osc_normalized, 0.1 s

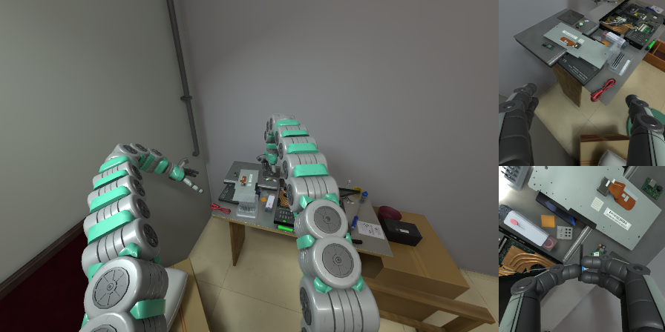R 806 -397 133, 14 1 -99, 98 14 14, 0, tips 0 -9 129, 12 7 130, -12 6 130. L 808 -12 161, 7 -70 -71, -99 -10 0, 126, tips 0 75 145, 12 -74 147, -12 -74 147. Camera 34 -28 750, 79 -26 -56, -32 -95 0

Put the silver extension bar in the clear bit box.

[-0.078, 0.104, 0.007, 0.002, -0.008, -0.090, 1.00, 0.000, 0.000, 0.000, 0.000, 0.000, 0.000, 0.000, 0.000, 0.000, 0.000, 0.000, 0.000, 0.000, 0.000, 0.000, -1.00, 0.000, 0.000, 0.000, 0.000, 0.000, 0.000, 0.000, 0.000, 0.000]
